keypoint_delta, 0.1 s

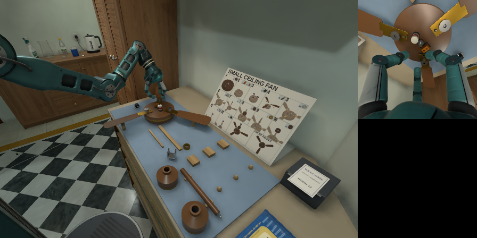R -119 421 823, 11 99 10, -77 2 63, 42, tips 0 -30 153, 25 15 152, -25 15 152. Base. Camera 566, -1 58 81, 100 2 0

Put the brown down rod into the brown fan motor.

R500497497500501500500500501t500500500i500499500m499500499 B465501475
